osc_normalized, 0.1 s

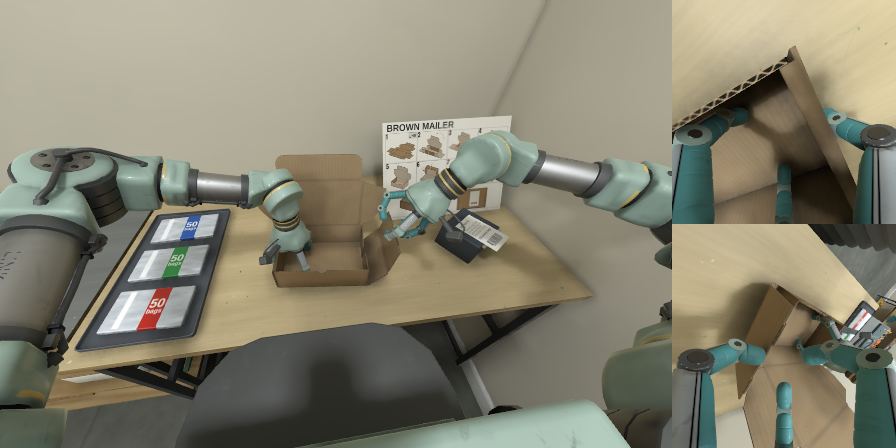R 443 -180 144, 8 60 -79, 9 79 61, 44, tips 0 -31 133, 26 15 133, -26 15 132. L 474 48 17, 0 -2 -100, 8 100 -2, 89, tips 0 53 146, 45 -26 147, -46 -26 146. Base. Camera 103 -12 531, 69 -9 -72, -13 -99 0

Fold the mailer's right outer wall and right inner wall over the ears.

[-0.017, -0.131, -0.014, 0.008, 0.003, -0.001, 0.37, 0.000, 0.000, 0.000, 0.000, 0.000, 0.000, 0.000, 0.000, 0.000, 0.000, 0.000, 0.000, 0.000, 0.000, 0.000, -0.26, 0.000, 0.000, 0.000, 0.000, 0.000, 0.000, 0.000, 0.000, 0.000, 0.000, 0.000, 0.000]
